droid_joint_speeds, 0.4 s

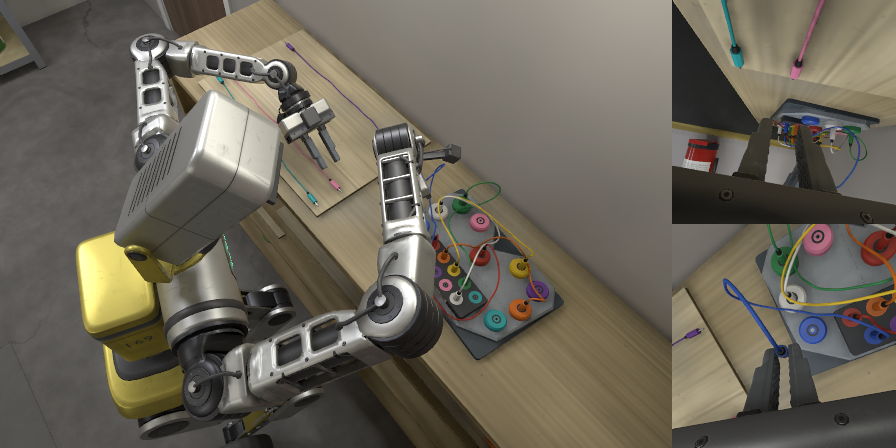R joints 123 12 -105 88 105 -71 78, 485 27 141, 34 13 -93, -4 -99 -15, 11. L joints 115 88 -113 125 -45 49 -56, 368 196 90, 22 -81 -55, 97 25 2, 24. Torso joints 242. Base. Camera 157 -435 928, 17 48 -86, 94 -35 -1

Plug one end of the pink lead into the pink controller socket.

[0.00, 0.10, -0.26, 0.48, -0.65, 0.26, 0.12, 1.00, -0.17, -0.03, -0.10, 0.00, 0.05, -0.25, -0.18, 0.79, 0.000, 0.000, 0.000, 0.000]
